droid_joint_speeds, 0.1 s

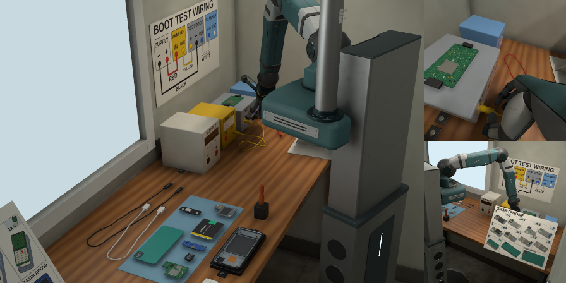R joints 29 68 96 -10 61, 571 -236 867, 33 42 -84, 20 -91 -37, 10, tips 17 29 107, 18 65 108, 6 44 73. Torso joints 835. Base. Camera -763 1199 1755, 66 -61 -45, -69 -72 -4

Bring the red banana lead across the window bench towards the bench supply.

[0.07, -0.25, 0.30, -0.06, 0.02, 0.88, 0.000, 0.000, 0.000, 0.000, 0.000, 0.000, 0.000, 0.000, 0.000, 0.000, 0.000, 0.000, 0.00]
